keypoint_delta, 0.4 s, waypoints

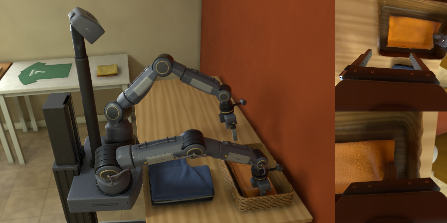R 412 1078 1068, 24 97 4, 13 0 -99, 0. L 296 904 1326, 22 98 -4, 13 -7 -99, 110. Base. Camera 1111, -1 50 86, 100 3 0

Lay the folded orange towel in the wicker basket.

R501500491 L460478513496493489497506488 B500500500
